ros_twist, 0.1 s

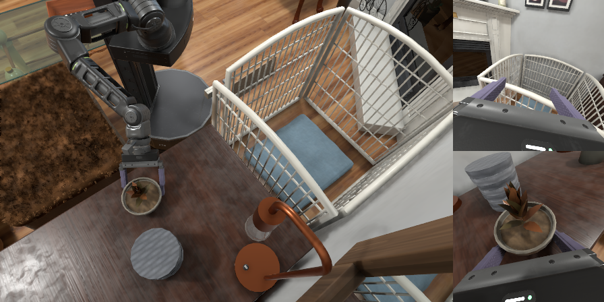R 179 -820 20, 15 -73 -66, -98 -20 0, 107. L 522 209 219, 85 -40 -33, -44 -90 -6, 110. Camera 440 -1070 928, -1 44 -90, 99 13 6

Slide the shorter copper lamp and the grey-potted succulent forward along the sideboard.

right_twist: {linear: {x: -0.079, y: -0.109, z: -0.001}, angular: {x: -0.02, y: -0.02, z: -0.15}}
right_gripper: {position: 0.085}
left_twist: {linear: {x: 0.000, y: 0.000, z: 0.000}, angular: {x: 0.00, y: 0.00, z: 0.00}}
left_gripper: {position: 0.110}
